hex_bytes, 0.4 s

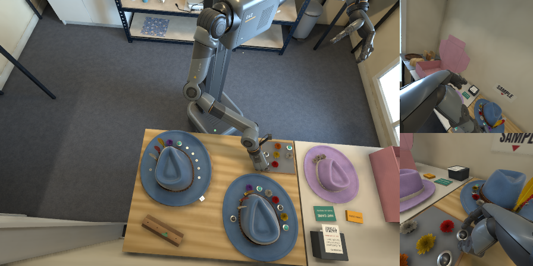R 386 1082 289, 48 87 14, 13 9 -99, 13, tips 16 25 124, 25 66 126, 6 44 69, -13 41 61. L 564 571 586, -55 52 -66, -79 -5 62, 96, tips 17 13 122, 29 -106 123, 6 -107 125, -18 -107 121. Base. Camera 1963, 3 92 39, 100 -4 0

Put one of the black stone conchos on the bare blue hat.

7C07F25317F480D83EFFF8008008008008008008008007ED7FF80D7F5800800800800800800000800800800800800800800800800800800800800800800
